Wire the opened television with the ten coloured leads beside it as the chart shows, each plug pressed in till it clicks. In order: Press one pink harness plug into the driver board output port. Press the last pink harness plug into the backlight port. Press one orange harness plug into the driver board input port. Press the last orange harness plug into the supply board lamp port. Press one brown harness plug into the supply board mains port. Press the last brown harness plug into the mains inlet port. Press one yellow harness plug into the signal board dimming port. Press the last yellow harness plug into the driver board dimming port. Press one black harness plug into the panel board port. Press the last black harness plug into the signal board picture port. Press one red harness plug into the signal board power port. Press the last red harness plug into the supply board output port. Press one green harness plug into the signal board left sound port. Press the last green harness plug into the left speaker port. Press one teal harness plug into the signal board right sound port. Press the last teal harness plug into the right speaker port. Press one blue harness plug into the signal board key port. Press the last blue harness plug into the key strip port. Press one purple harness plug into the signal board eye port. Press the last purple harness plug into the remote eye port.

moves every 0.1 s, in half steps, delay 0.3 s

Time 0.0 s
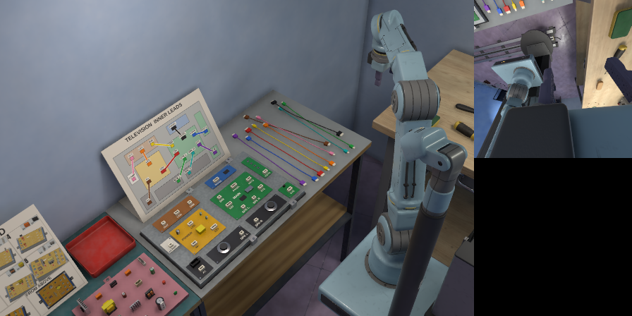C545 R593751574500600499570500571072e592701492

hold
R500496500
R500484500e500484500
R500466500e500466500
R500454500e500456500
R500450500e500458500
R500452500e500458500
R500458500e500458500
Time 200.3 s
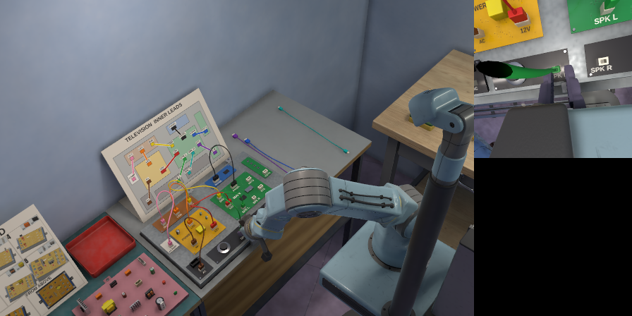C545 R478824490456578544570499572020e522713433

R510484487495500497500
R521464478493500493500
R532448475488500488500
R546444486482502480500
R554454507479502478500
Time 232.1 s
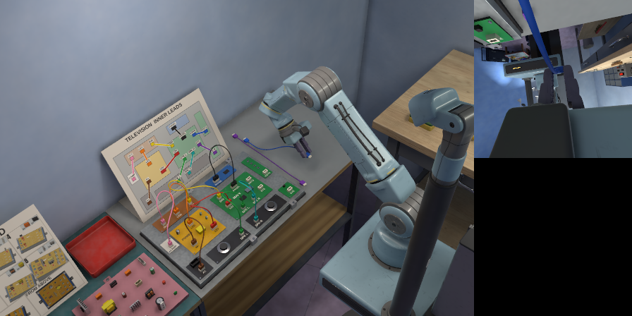C545 R535805555549577458565500576015e540711523

R476456520522504525500
R486462512522502525500
R493464507523502523500
R498470503523504523500
R498472499523506523500
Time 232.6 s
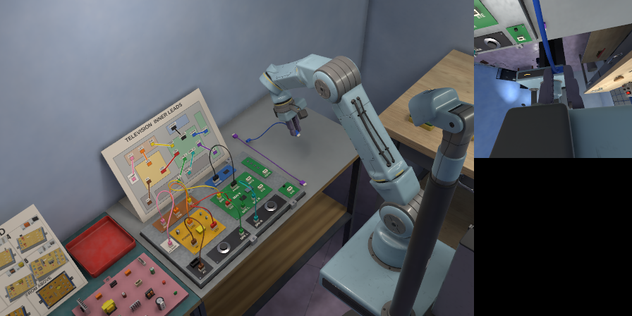C545 R526787562527593475567500574015e549698515

R496472495521512522500
R490468494517520518500
R481462493511534509500
R472458497505548503500
R466456505502558501500
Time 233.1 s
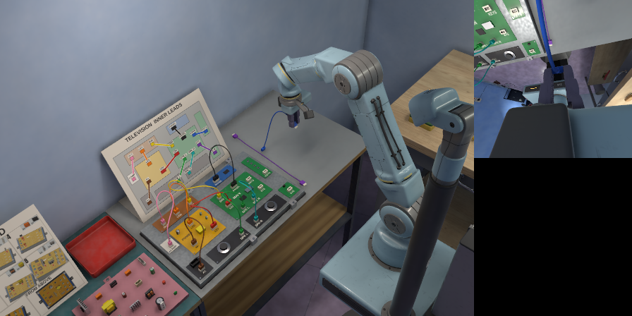C545 R525779562505600495571500570015e560688504

R467460515500560500500
R466472529499562502500
R466484540499564502500
R468494548500564500500
R469500554500562500500e449538530
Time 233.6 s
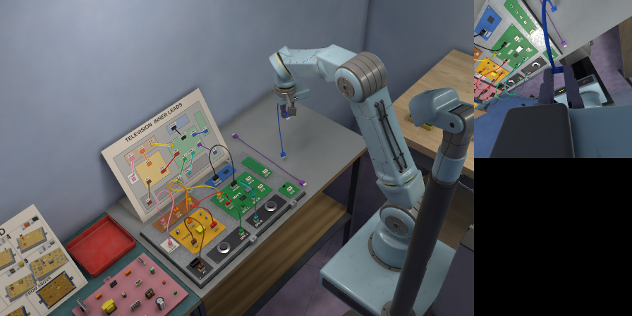C545 R518768563500600500595500532015e559686499

R469504558500562500500
R470508564500560500500
R476524563499558502500
R478542555499550502500
R483560536
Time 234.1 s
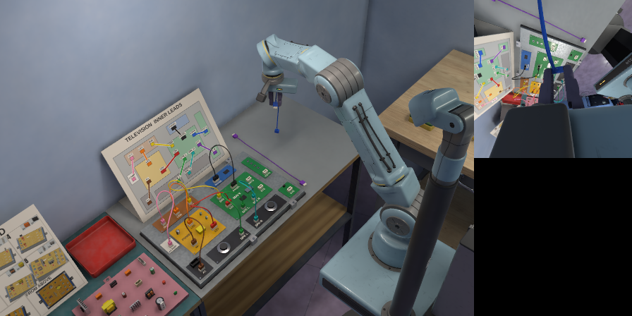C545 R509766576500600500596500472015e546695506

R486570515502498501500
R485570486502466501500
R481564462502440501500
R476556443501430498500
R473550432501428498500
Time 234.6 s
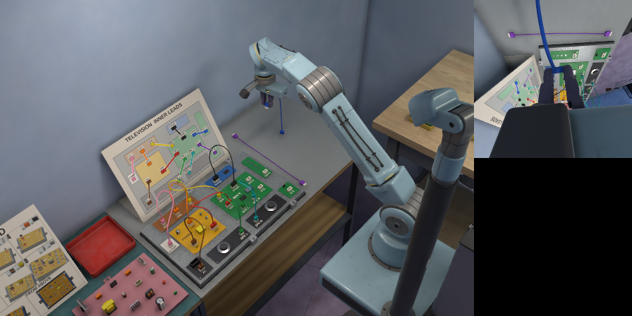C545 R503778588500600500582500443015e537708516

R471550428503426499500
R474550428509426501500
R474548428518426504500
R475546429527430509500
R479542435533440515500
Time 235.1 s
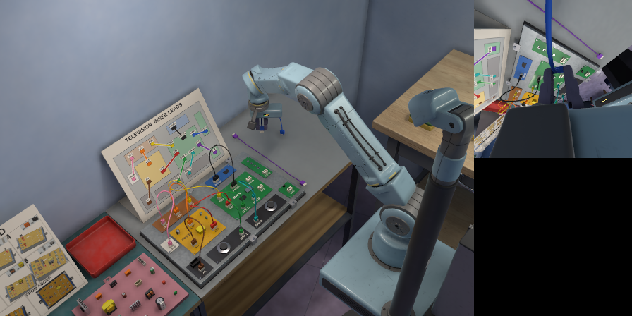C545 R497794573500600501600500503015e537705512

R482538442534452521500
R483536452530462523500
R482538456529472525500
R482538461528482527500
R482538472525490525500
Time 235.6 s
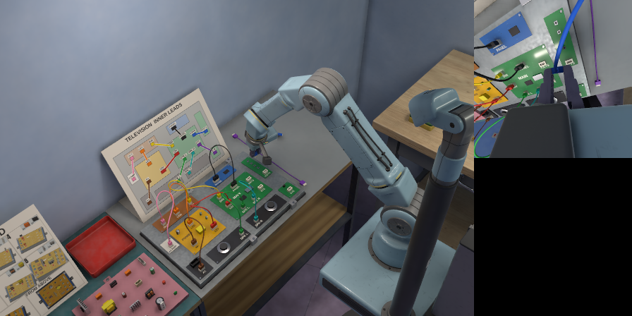C545 R491807555484596522580500560015e538699503

R482538487522496521500
R485530498515500514500
R491520504506502509500
R497510505
hold
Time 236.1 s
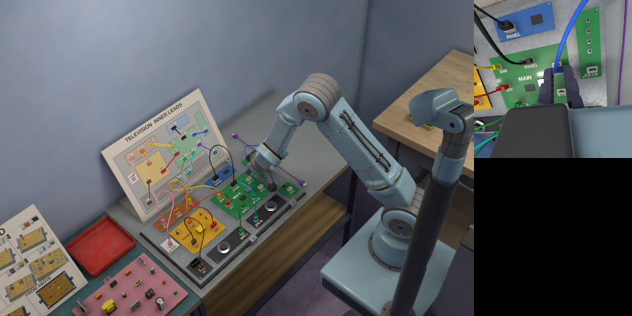C545 R486817546459583539569500572015e533702500

hold
hold
R500504500501498498500
R501506498502498497500
R501508498
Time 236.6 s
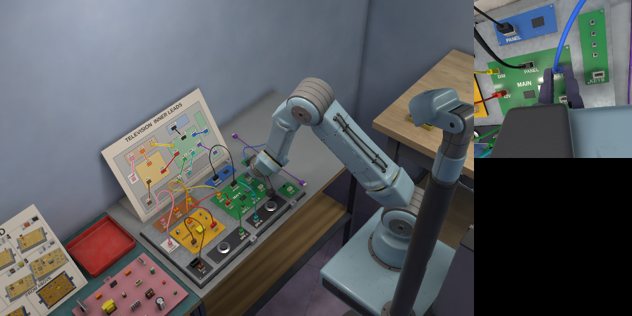C545 R484820547457580542570500572015e530705501

R501508498
R500510500
R500510500
R500510500
R500512500
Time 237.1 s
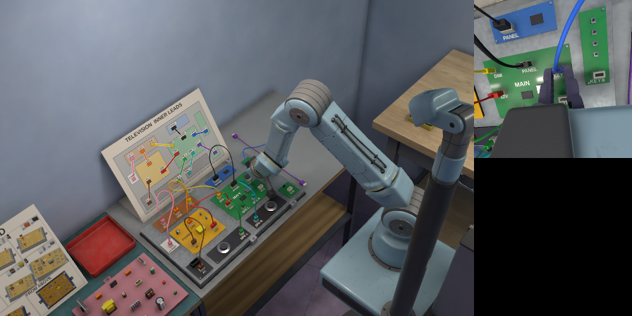C545 R485821547457580542569499572015e529706501

hold
hold
hold
R500512500
R500516500
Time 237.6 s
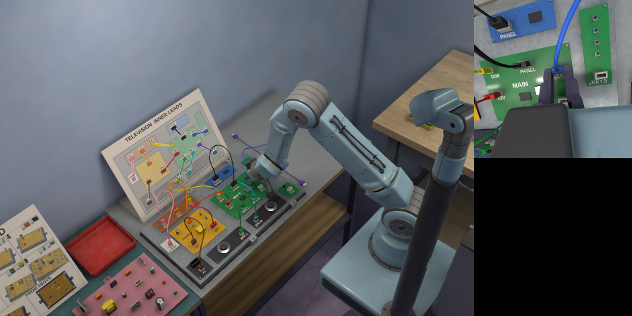C545 R485823547457580543569499572015e528707501

R500518500
hold
R500514500
hold
R500508500
R500504500
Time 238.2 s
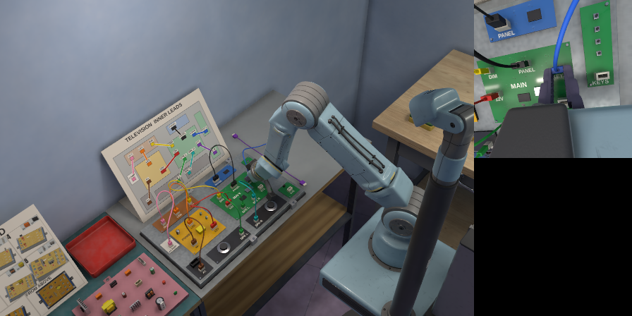C545 R485824547457579543569499572015e527708502

hold
hold
R500500500500500500500
hold
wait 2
R500500500500500500510
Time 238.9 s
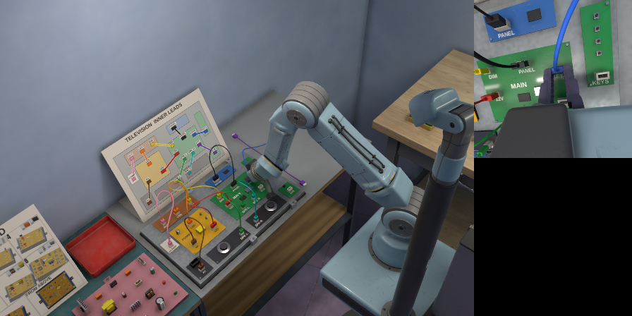C545 R485824547457580543569499572015e527708502

hold
hold
hold
hold
R502498497
R504494493499498497500
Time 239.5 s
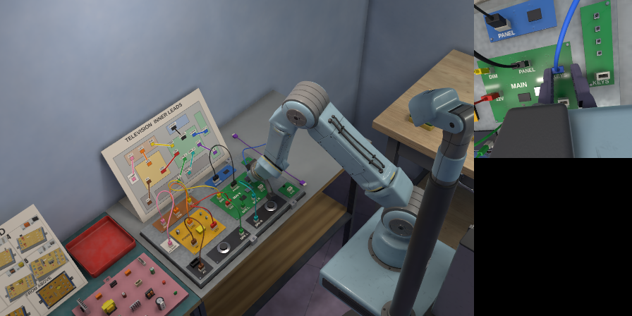C545 R485824547457580542569499572025e527708502

R513476482496494495500
R523458474493488493500
R530446474489480487500
R531446479484474481500
R527462498482468475500
R522480518484464472500
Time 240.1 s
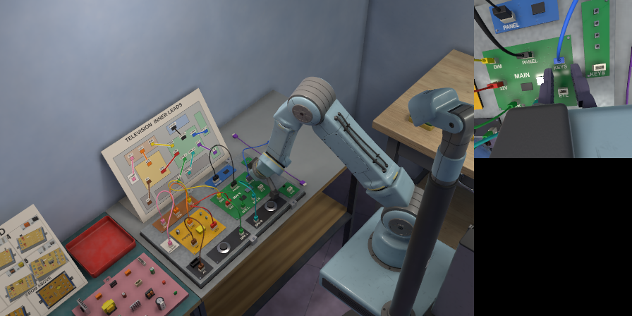C545 R487819543458582538566499575025e533702500

R517494534485462470500e546512570
R514502542485460467500
R514506546486460466500
R513506548490460466500
R516506547493460465500
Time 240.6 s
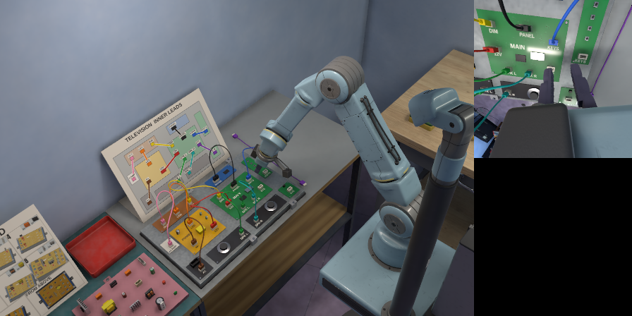C545 R494811544471594515541498591025e550696512

R516510550497460463500
R515512552500460462500
R515512552501460463500
R514514553506460464500
R515514556509460463500
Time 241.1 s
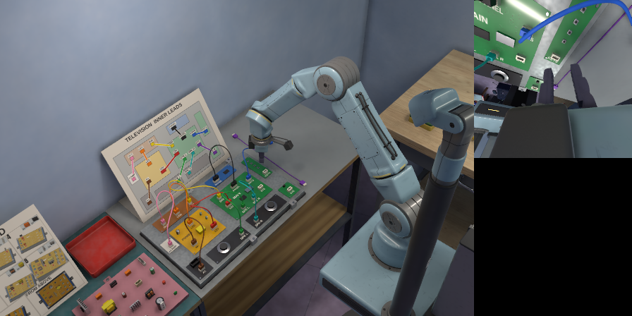C545 R498812557501600501503499600025e548706524

R514514558510460464500
R513514559514460466500
R513514559515460467500
R511514556518462471500
R510512548517468475500
